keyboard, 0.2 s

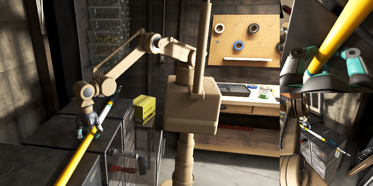R -240 521 804, 0 100 0, -99 0 12, 43, tips 0 -34 119, 27 16 118, -27 15 118. Camera 1767, 0 37 93, 100 1 0

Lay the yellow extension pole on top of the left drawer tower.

> r5 w1 x21 thumb 0 6 -3 index -7 -3 -5 middle 7 -4 -5
